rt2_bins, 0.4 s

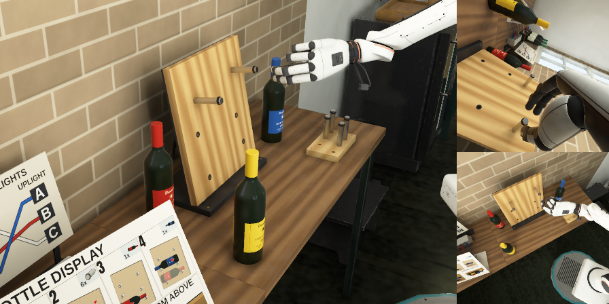R 637 -295 338, 85 -47 -25, 50 86 8, 34, tips 21 39 177, 34 94 178, 9 94 178, -14 58 90, -31 56 81. Base. Camera 930 1244 897, -8 -88 -47, -100 8 2

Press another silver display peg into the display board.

0 71 94 99 194 171 95 191 128 128 128 128 128 128 128 128 128 128 127 131 128 128 130 128 128 128
